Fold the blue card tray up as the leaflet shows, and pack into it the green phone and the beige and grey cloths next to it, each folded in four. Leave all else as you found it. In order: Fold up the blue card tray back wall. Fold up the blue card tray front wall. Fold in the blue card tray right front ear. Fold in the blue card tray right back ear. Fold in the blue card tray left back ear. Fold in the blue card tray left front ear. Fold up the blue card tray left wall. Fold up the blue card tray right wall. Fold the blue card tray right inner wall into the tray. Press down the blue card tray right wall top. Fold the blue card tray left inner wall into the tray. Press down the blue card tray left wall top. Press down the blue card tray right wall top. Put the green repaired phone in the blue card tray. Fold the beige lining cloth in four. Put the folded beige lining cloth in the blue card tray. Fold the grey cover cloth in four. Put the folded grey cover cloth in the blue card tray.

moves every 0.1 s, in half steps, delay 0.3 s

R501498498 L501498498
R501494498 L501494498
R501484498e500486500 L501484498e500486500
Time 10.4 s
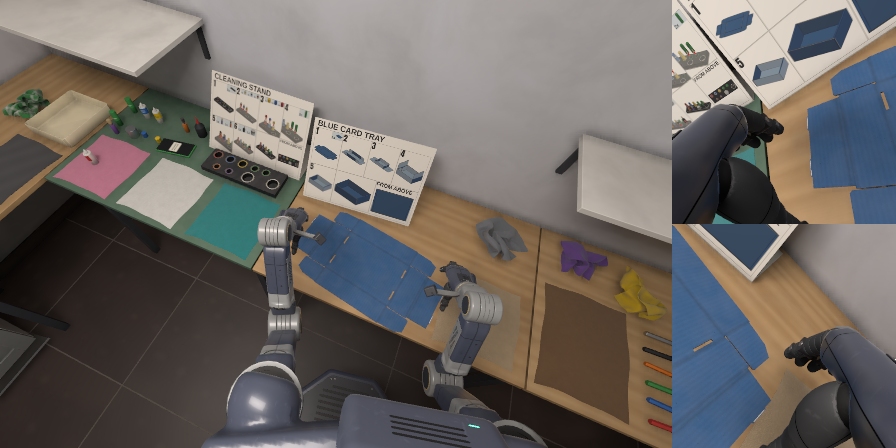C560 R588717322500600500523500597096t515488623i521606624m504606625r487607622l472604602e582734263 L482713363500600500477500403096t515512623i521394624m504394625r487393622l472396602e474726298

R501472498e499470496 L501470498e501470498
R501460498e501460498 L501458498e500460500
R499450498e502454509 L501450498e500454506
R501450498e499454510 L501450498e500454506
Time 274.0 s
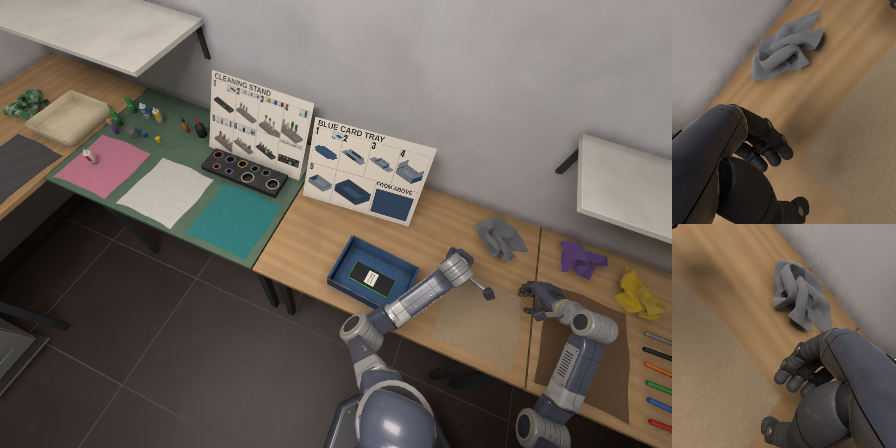C560 R659736318499600502507498600033t515523624i521571625m504571625r487571621l473574609e638729231 L607735340500600501431501428038t515480625i521429625m504427625r488427622l472426609e527719289

L501510498
R501500498
Li500499500
L499498498
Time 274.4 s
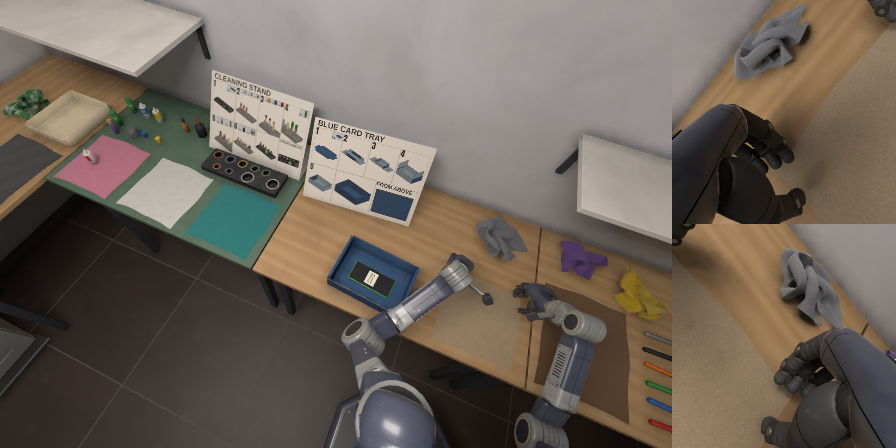C560 R659743319499600503507498600033t515523624i521570625m504571625r487571621l473574609e637730229 L610744340500600502430501428028t515473624i521432625m504430625r488429622l472427609e528722286

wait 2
R498498499 L498500499
hold
R498498499
L499498498
hold
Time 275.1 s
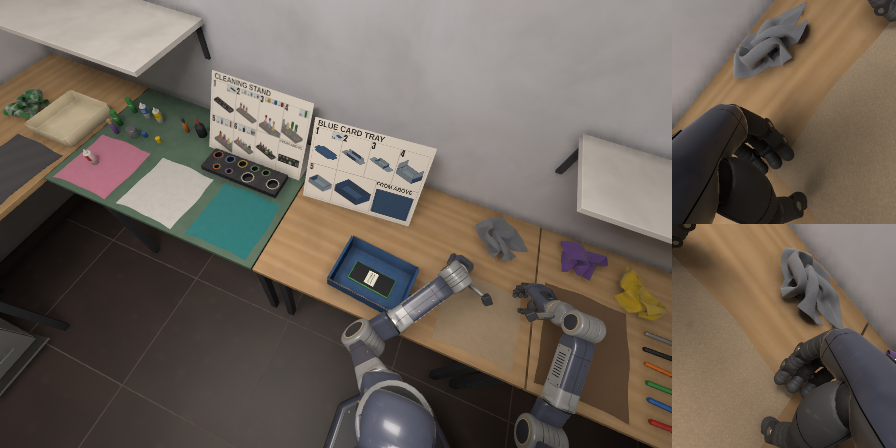C560 R659743319499600503507497600033t515523624i521570625m504571625r487571621l473574609e637730229 L610744340501600502430502428032t515476625i521430625m504430625r488429622l472427609e527722286

R498500499 L501500498
R500512500 L507508498e500496506
R499522502 L513514498
R500520500 L509512498
R499512498 L502508499
R499506498 L499506498
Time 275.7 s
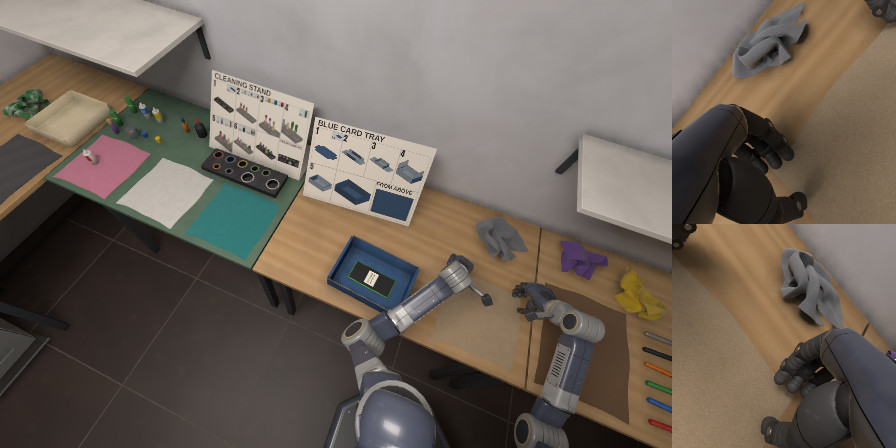C560 R659745320499600503507497600033t515523624i521570625m504570625r487571621l473574609e636730228 L611745340501600502430502428032t515476625i521430625m504430625r488429622l472427609e528721286

R498504499 L499504498
L501502498
Rt500503500i500497500m500497500r500497500l499497500 L501502498t500498500i500502500m500502500r500503500l500503500
R499504496t501507499m500498500r500494500l499493500 L499502496t500494499r500506500l500506500
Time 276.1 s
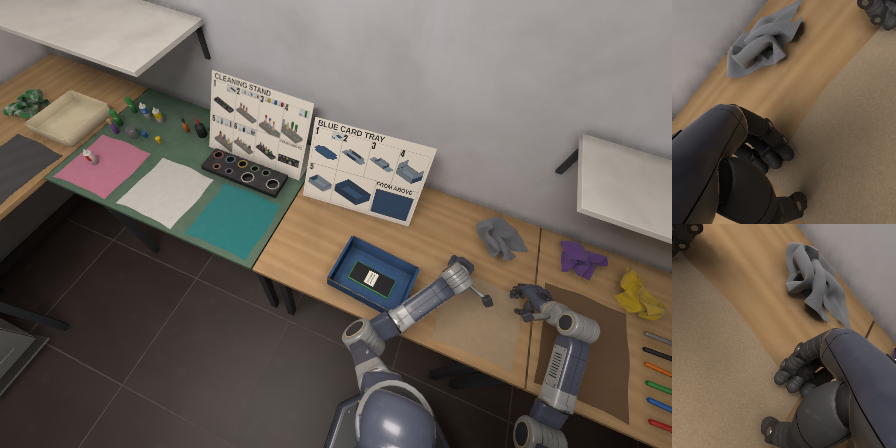C560 R659747320499600503507497600033t515523624i521570625m504570625r487571621l473574609e636730228 L612747340501600502430502428032t515476625i521430625m504430625r488429622l472427609e528722285

R498504493t501503500m500497500r500497500l500498500 L498502493t500496500i500502500m500503500r500504500l500503500
R496504493t500504500i500497500m500496500r500497500l500497500 L498502493t501496499m500501500r500504500l500505500
R495504494t501507499i500496499m500497499r500496500l500496500 L500502494t501487497i500507499m500504499r500503500
R493504494t501501501i500497500m500497500r500497500l500496500 L500502494t500497500i500504500m500505500
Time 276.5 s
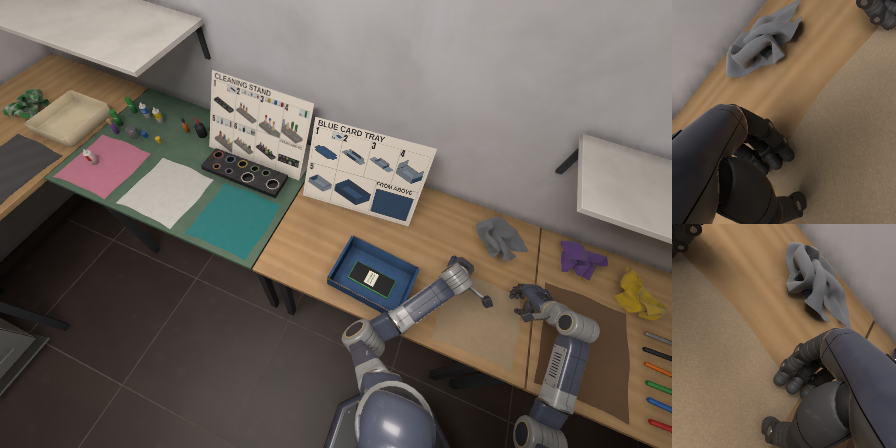C560 R659747320500600503507497600028t515526624i521568625m504568625r487567622l472569609e636731227 L612747339501600502430502428027t515474624i521432625m504432625r488433622l472431609e528722285

R493502494t501503500i500496500m500495500r500495500l500494500 L498500493t500499501i500504500r500504500l500504500
R494502492t501502501 L498498493t500502502i500503501m500504501
R494502492i500496500m500495500r500495500l500495500 L498498493t500499501i500504500m500505500r500505500l500505500
R496502493t501502501i500496500m500495500r500496500 L498500491t500497500i500505500m500505500
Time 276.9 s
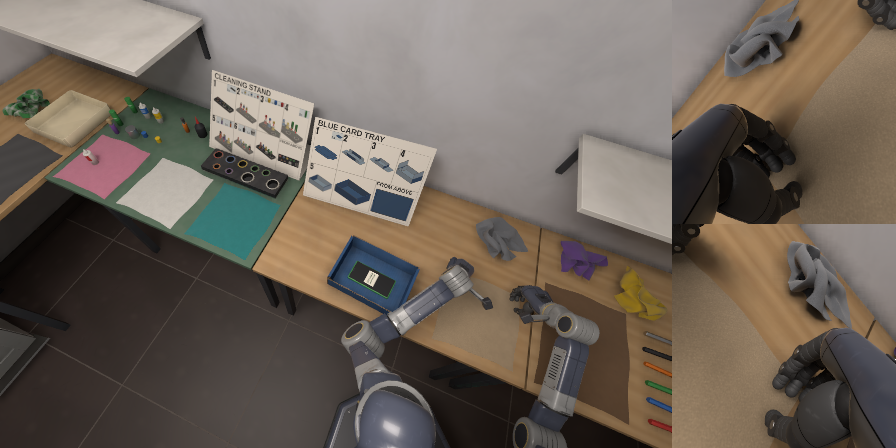C560 R658747319500600503507497600019t514531624i521564625m504565625r487564621l472566610e636731227 L612747338501600502430502428015t515466623i521436625m504436625r488437622l472434609e527723284

R495502494t500503500i500496500m500495500r500495500l500494500 L498500491t501494498i500504499m500502499r500505500l500505500
R493502494t500503500i500495500m500495500r500495500l500494500 L498500493t502481494i499510497m500505498r500504499l500504500
R493502494t501504500i500495500m500495500r500495500l500494500 L497498495t504471487i499515494m500508496r500504499l501504500
Ri500495500m500495500r500495500l500494500 L499498498t504473486i499515493m500508496
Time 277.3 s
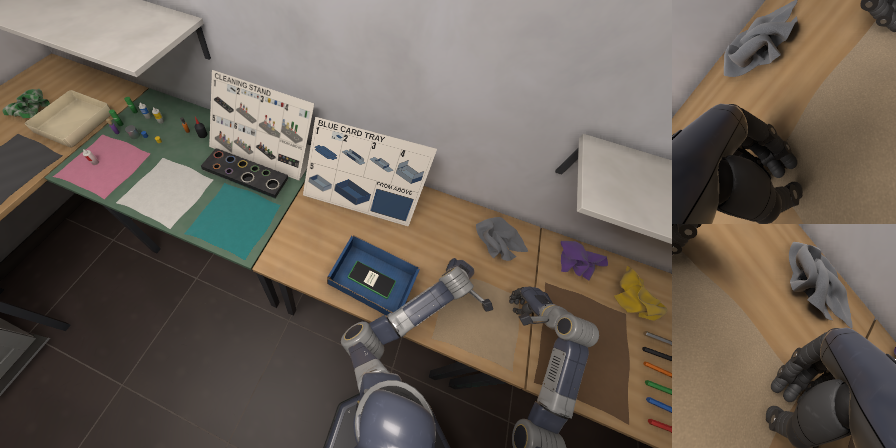C560 R658747318500600503507497600011t515534624i521560625m504559625r487559622l472561610e635731226 L612747337501600502430502428010t515466624i521440625m504441625r488441622l472439609e527723284

Rt501503501i500495500m500495500r500495500l500494500 Lt504479488i499514494m500506498r500502500l500502500
Rt501503501i500495500m500495500r500495500 Lt500510505i500499502m500499503r500502500l500504500
Rt501504500i500495499m500495500r500496500 Lt500508505i500501501m500500502r500503500l500503500
Rt501506500i500494499 Lt500506505i500503501m500502502
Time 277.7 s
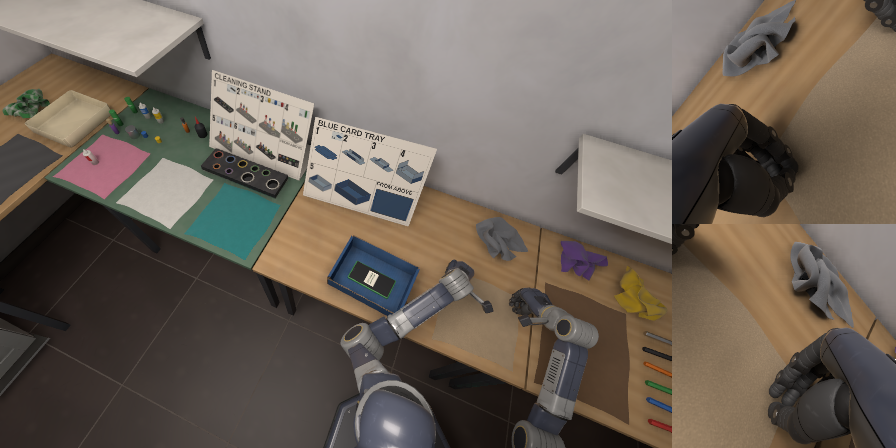C560 R657747317500600503507497600000t514539624i521554625m504552625r487552622l472553610e635732225 L611747336501600502430502428000t515451619i521445624m504447622r488446621l473444609e527723283

Rt501507499 Lt500499502i500505500m500504501r500504500l500504500
Lt500496500i500505500m500504500r500504500
Rt502516494i499492497m501495497 Lt500495500i500507499m500505500r500504500
Rt504528486i498485493m501491495 Lt501492497m500503499
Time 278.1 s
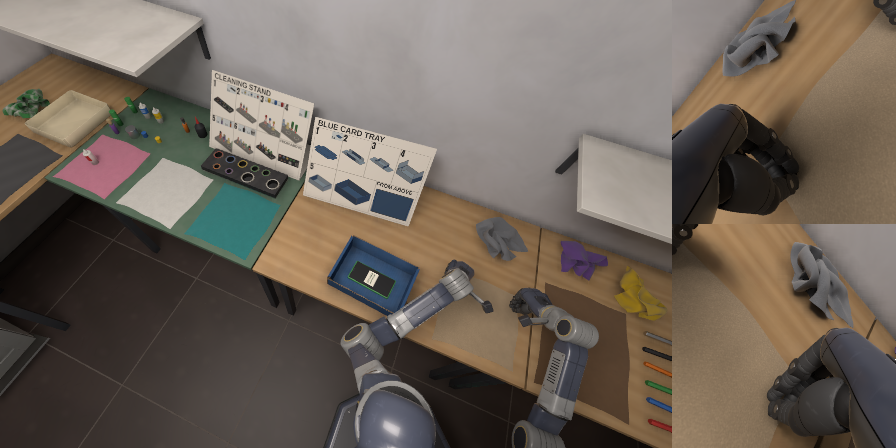C560 R657747317500600503507497600000t514540625i521550625m504548626r487548622l472549610e635732225 L611747336501600502430502428000t515458624i521445626m504447625r488449621l472447609e527723283

R500500500498500499500t503524489i498487495m501493496r500501500l500501500 L500496500498500499500t501493497i500503499m500501499r499500500l500499500
R504490501496500499500t502509495i500497498m500502499r500505500l499505500 L499490504497500503500t500501499i500496501m500495500r499494501l499495500
R505488504496500501500t502496500i501501499m500507500r500507500l500508500 L498488508497500503500t501502499i500497499m500494500r500492500l500495500
R505492506t501482501i500514500m500519501r500516500l499516500 L500492508498500501500t500512499i500489500m500486500r500486500l500485500
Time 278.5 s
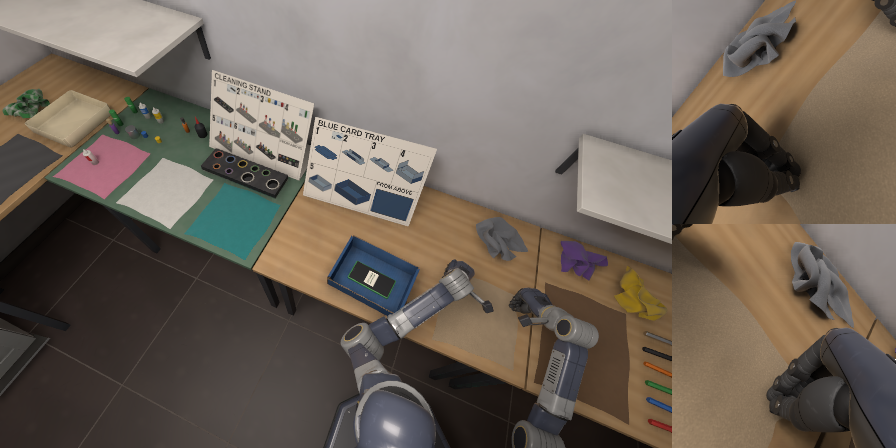C560 R657747317499600503507497600000t514544624i521551626m504547625r487547622l472549610e635732225 L611747336501600502430502428000t514458626i521449626m504451626r488453621l472451610e527723283

R504496507498500499500t501492501i500507500m500508501r500507500l499506500 L502498507498500501500t501506500i500495500m500494500r501493500l501493500
R502498507498500499500t501488500i500508498m501512500r501508499l500509500 L505498506t500512500i500487500m500489500r501492500l499488500
R501502504t500487500i500515499m501513499r501509500l501512500 L503502505499500502500t500514500i500486500m500487500r501491500l499486500
R501506502i500514500l501513500 L499506502t500513500i500487499r500491500
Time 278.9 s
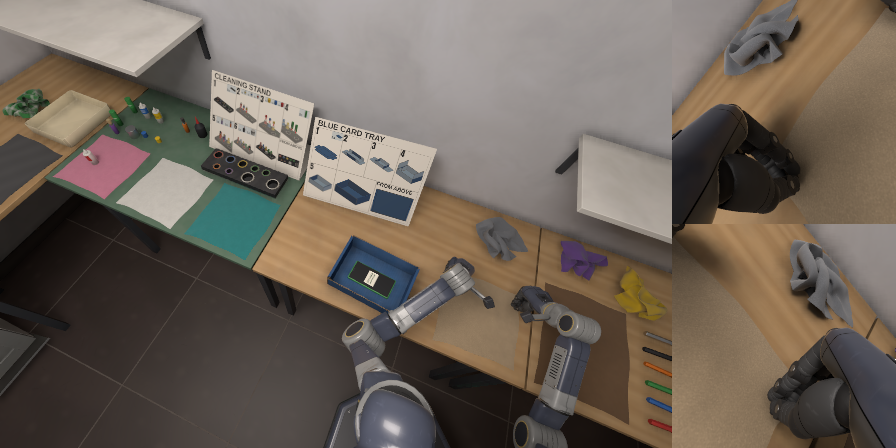C560 R658746318499600500507500600000t514539624i520553626m503554625r487555622l472558610e636730228 L611746338499600499430499428001t515461624i521446626m504444625r487445621l472444610e528722286

R500508500500500500500m500508500r500511500l501509499 L498510499r499490500l501491499
R499508498 L499512498r499493500
R499508498 L499512498
R501512498 L499516498r500498500
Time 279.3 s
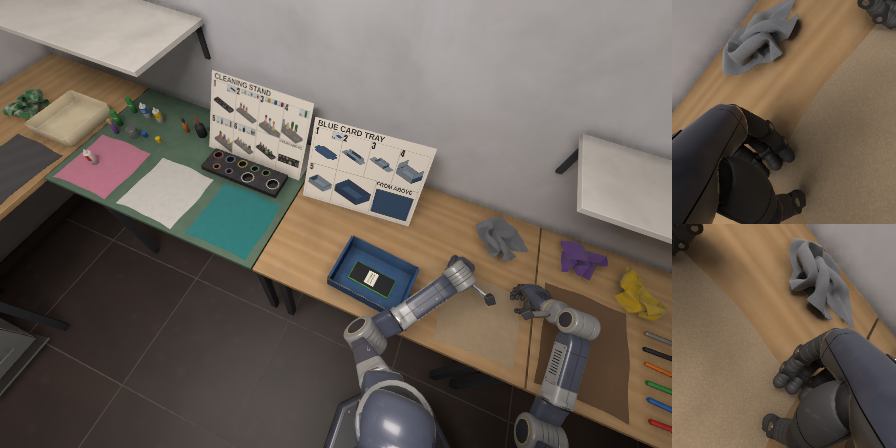C560 R658747319499600499507501600035t515522624i521571625m504572625r488568622l472573610e637730229 L612747339498600498430497428035t515478624i521428626m504428625r488432622l471426610e529721287

Ri500502500 L499518496
R501512498 L499518496i500498501m500498501
hold
Rm500501501 Li500497501
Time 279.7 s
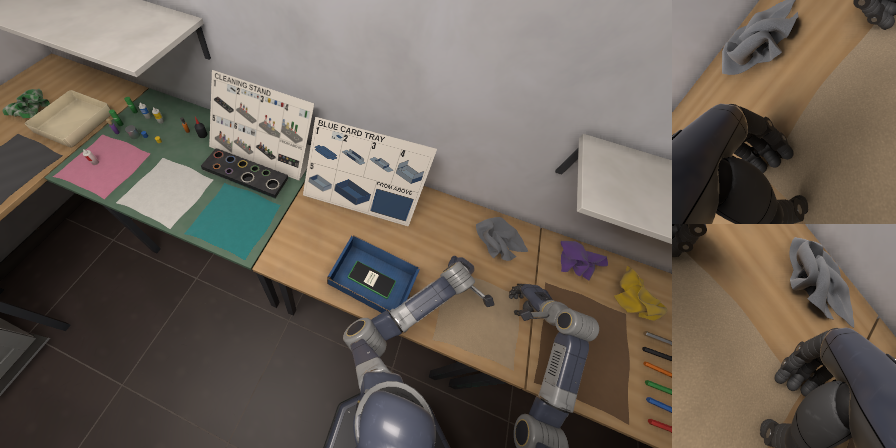C560 R658747319500600500507500600037t515521624i521572625m504573625r488574621l473575609e636730229 L612747339499600500430499428037t515480625i521428625m504428625r487426622l472424609e529721286

Lm501497501
Ri501503501
Rm500502501 Li500496501
R499512498t501500500
Rt500501500i500501500m500501500r500497500l500497500 Lt501499500i500498501m500498501r500503500l500503500
Rt501507499i500497500m500499500r500493500l500494500 Lt501493499i500502500m500501500r500506500l500506500
Rt501513498i500494499m500497499 Lt501486497i500505499m500503499
Rt501517496i500492498m500496499 L499518496t501483496i500507499m500504499l501504500
